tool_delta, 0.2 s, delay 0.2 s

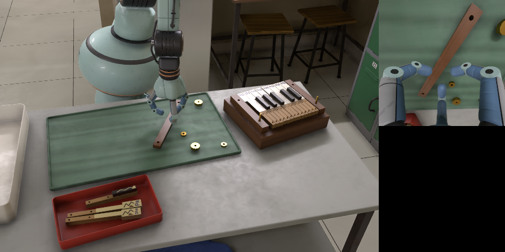R -48 777 1013, 0 100 0, 96 0 -28, 39, tips 0 -29 132, 23 13 132, -23 13 131. Base. Camera 818, 1 63 78, 100 -1 0

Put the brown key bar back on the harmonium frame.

R500501508500500500504i503501501m497502501 B500500500
